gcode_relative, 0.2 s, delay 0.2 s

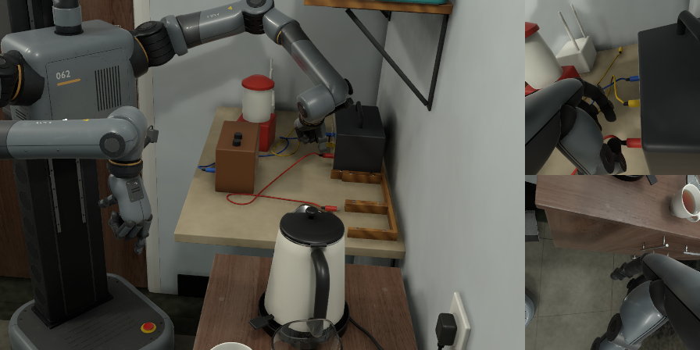R 503 -170 105, -55 -18 -82, 83 4 -56, 71, tips 17 -13 122, 29 106 124, 6 43 78, -13 40 70. L 463 486 69, 12 31 -94, 92 -39 -1, 12, tips 17 -27 108, 26 -66 109, 6 -44 75, -13 -40 67. Base. Camera 1423 -713 798, -61 63 -48, 70 72 5

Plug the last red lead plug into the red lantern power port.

T1 G91 G1 X0.0 Y0.0 Z0.0 A0.0 B0.0 C0.0 S64.3
T1 M100 (thumb) 0.0 1.0 0.0
T1 M100 (index) -0.2 -2.4 0.4
T2 G91 G1 X25.0 Y-26.3 Z13.0 A-1.5 B-0.6 C-0.3 S11.6
